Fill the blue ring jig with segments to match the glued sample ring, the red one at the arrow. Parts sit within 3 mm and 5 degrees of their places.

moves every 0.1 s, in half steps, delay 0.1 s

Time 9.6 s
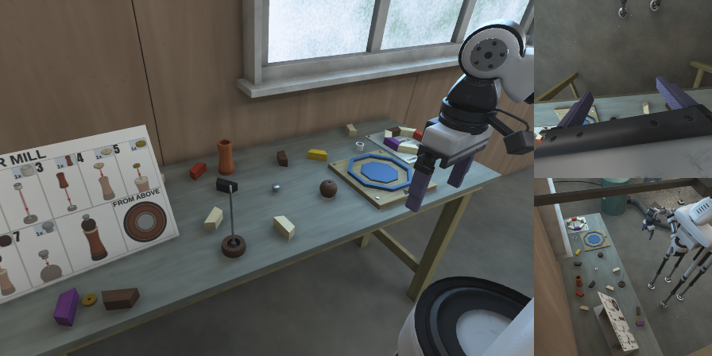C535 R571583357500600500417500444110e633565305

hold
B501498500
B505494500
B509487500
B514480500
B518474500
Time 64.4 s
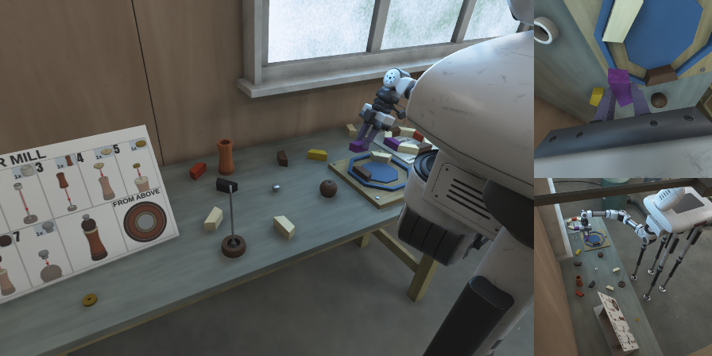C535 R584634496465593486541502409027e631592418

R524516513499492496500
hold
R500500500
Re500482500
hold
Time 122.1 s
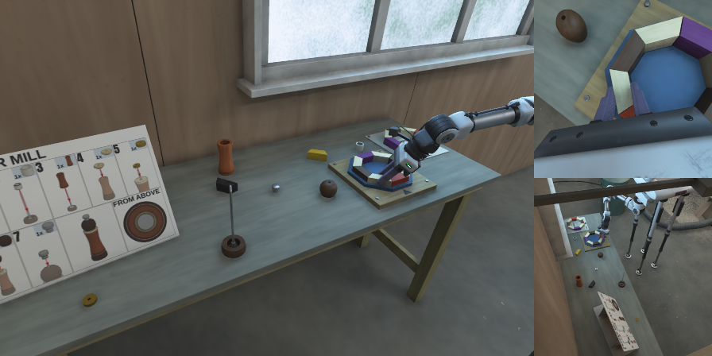C535 R592647462450585516532501595027e710582459

hold
hold
hold
hold
R506480499
R511456495e512464487
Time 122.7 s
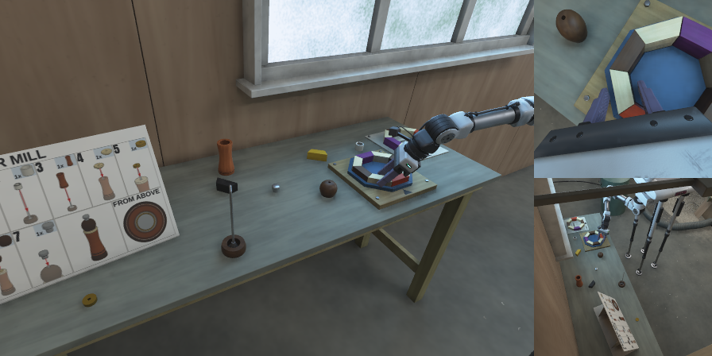C535 R592646462450585516532501595050e710582459

R513432496504500497500
R510418497507502495500
R504412499511504489500
R496416499516506484500
R492434501514506484500e459444503
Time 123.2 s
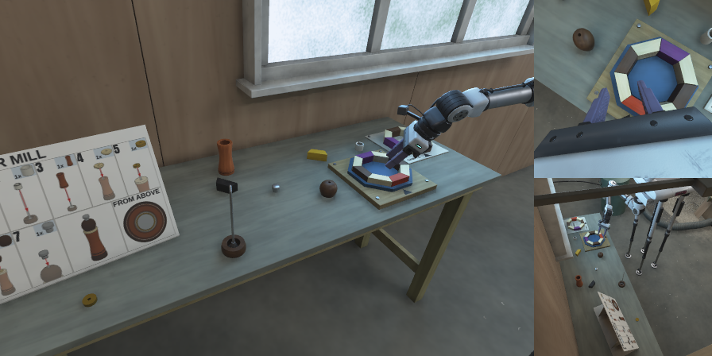C535 R595627461455586523533493594050e711568456

R494458501510504487500e466480510
R498480502505502493500e481500510
Re491502505
hold
hold
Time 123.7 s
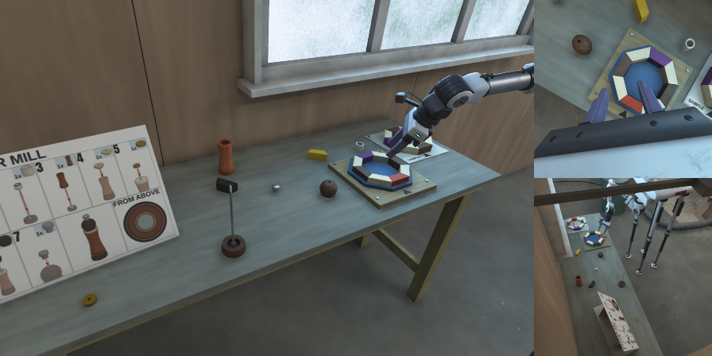C535 R594619461463588529535484592050e704561457

hold
hold
hold
hold
hold
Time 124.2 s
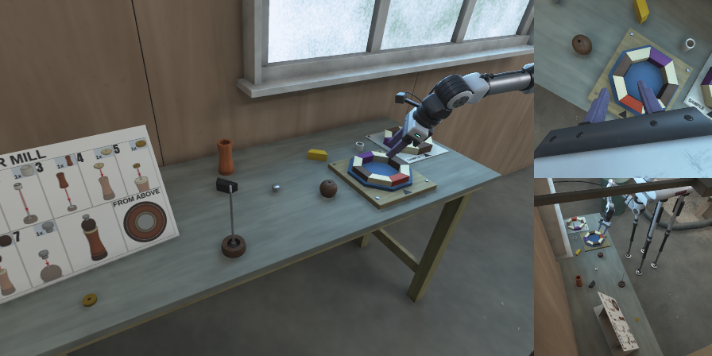C535 R594619461463588529535484592050e704562457

hold
hold
hold
hold
hold
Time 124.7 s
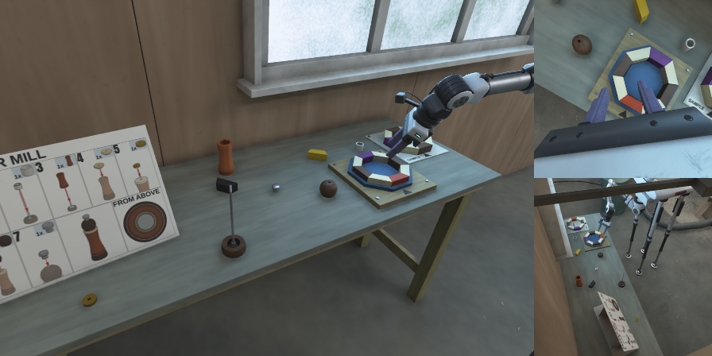C535 R594619461463588529535484592050e704562457

done
